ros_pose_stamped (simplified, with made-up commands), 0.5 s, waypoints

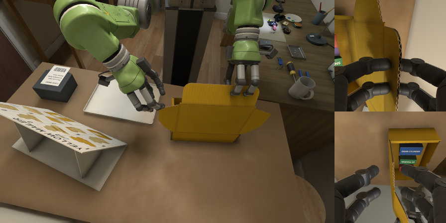R 610 -185 246, 4 53 -85, -100 5 -2, 30, tips 19 -23 147, 18 23 147, -18 23 146, -18 -23 147. L 600 52 256, 66 -3 -75, 75 -4 66, 0, tips 19 9 131, 18 -7 130, -18 -7 130, -18 9 131. Base. Camera 920 -183 642, -56 6 -82, 3 100 6
right_pose: {position: {x: 0.6101, y: -0.1851, z: 0.2461}, orientation: {x: -0.664, y: 0.695, z: 0.185, w: 0.206}}
right_gripper: {position: 0.0297}
right_thumb: {thumb_x: 0.0186, thumb_y: -0.0228, thumb_z: 0.1468}
right_index: {index_x: 0.0184, index_y: 0.0229, index_z: 0.1466}
right_middle: {middle_x: -0.0184, middle_y: 0.0231, middle_z: 0.1465}
right_ring: {ring_x: -0.0184, ring_y: -0.0230, ring_z: 0.1466}
left_pose: {position: {x: 0.6005, y: 0.0519, z: 0.2564}, orientation: {x: 0.678, y: 0.645, z: 0.245, w: 0.256}}
left_gripper: {position: 0.0000}
left_thumb: {thumb_x: 0.0185, thumb_y: 0.0091, thumb_z: 0.1308}
left_index: {index_x: 0.0184, index_y: -0.0066, index_z: 0.1298}
left_middle: {middle_x: -0.0184, middle_y: -0.0065, middle_z: 0.1297}
left_ring: {ring_x: -0.0184, ring_y: 0.0090, ring_z: 0.1312}
base: {forward: 0.0000, left: 0.0000, turn_left: 0.000}

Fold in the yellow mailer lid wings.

right_pose: {position: {x: 0.6107, y: -0.1851, z: 0.2453}, orientation: {x: -0.664, y: 0.695, z: 0.184, w: 0.205}}
right_gripper: {position: 0.0298}
right_thumb: {thumb_x: 0.0185, thumb_y: -0.0225, thumb_z: 0.1471}
right_index: {index_x: 0.0184, index_y: 0.0226, index_z: 0.1467}
right_middle: {middle_x: -0.0184, middle_y: 0.0225, middle_z: 0.1468}
right_ring: {ring_x: -0.0184, ring_y: -0.0233, ring_z: 0.1467}
left_pose: {position: {x: 0.5911, y: 0.0542, z: 0.2239}, orientation: {x: 0.541, y: 0.517, z: 0.460, w: 0.478}}
left_gripper: {position: 0.0006}
left_thumb: {thumb_x: 0.0185, thumb_y: -0.0029, thumb_z: 0.1227}
left_index: {index_x: 0.0184, index_y: 0.0100, index_z: 0.1187}
left_middle: {middle_x: -0.0184, middle_y: 0.0097, middle_z: 0.1195}
left_ring: {ring_x: -0.0184, ring_y: -0.0110, ring_z: 0.1182}
base: {forward: 0.0004, left: 0.0001, turn_left: 0.000}
